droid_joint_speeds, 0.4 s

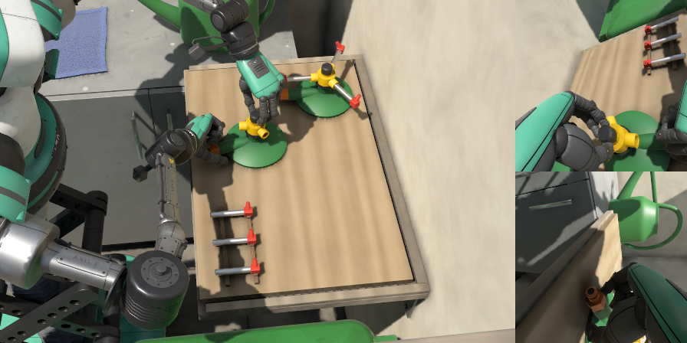R joints 82 23 -100 115 27 -44 5, 417 138 39, 66 10 -74, -14 99 1, 25, tips 15 19 124, 15 75 126, 6 44 74, -10 40 66, -21 39 60. L joints 79 63 -72 109 90 -59 -10, 500 171 118, 0 0 -100, -61 79 1, 16, tips 16 -32 123, 23 -66 125, 6 -60 124, -10 -40 62, -21 -39 56. Torso joints 263. Base. Camera 436 -788 1191, 4 60 -80, 100 -6 1

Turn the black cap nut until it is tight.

[0.00, 0.00, 0.00, 0.00, 0.00, 0.00, 0.00, 0.74, 0.000, 0.000, 0.000, 0.000, 0.000, 0.000, 0.000, 0.000, 0.000, 0.000, 0.000, 0.000, 0.000, 0.000, 0.000, 0.07, -0.66, 0.09, -1.05, 0.88, -1.12, -2.38, 0.99, -0.003, 0.016, 0.009, 0.002, -0.006, 0.004, 0.002, -0.005, 0.003, 0.000, 0.000, -0.004, -0.002, 0.000, -0.006, 0.000, 0.000, 0.000, 0.000]
